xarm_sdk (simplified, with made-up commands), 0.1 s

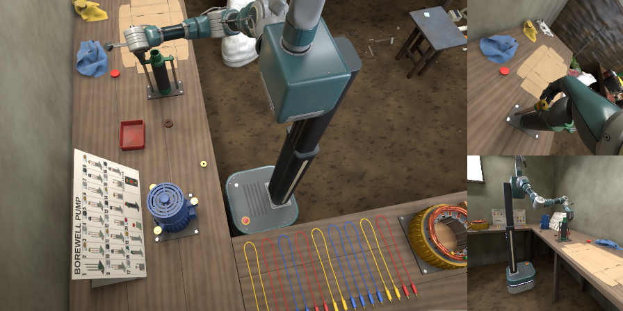R 466 -455 1028, -1 1 -100, 2 -100 -1, 16, tips 15 31 124, 23 63 125, 6 62 124, -10 43 56, -22 42 51. Base. Camera 344 518 2036, -12 -41 -90, -97 23 3
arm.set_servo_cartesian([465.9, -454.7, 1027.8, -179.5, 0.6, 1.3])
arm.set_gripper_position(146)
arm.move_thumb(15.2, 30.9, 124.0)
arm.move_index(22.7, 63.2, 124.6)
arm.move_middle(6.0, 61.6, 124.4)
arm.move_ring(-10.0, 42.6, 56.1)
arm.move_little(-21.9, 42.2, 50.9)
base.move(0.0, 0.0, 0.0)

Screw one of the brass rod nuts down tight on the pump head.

arm.set_servo_cartesian([472.1, -456.9, 1030.0, -179.8, 0.2, -2.7])
arm.set_gripper_position(10)
arm.move_thumb(26.6, 60.9, 110.7)
arm.move_index(21.3, 52.2, 120.9)
arm.move_middle(5.5, 49.6, 119.0)
arm.move_ring(-10.1, 42.8, 56.0)
arm.move_little(-21.6, 42.3, 50.9)
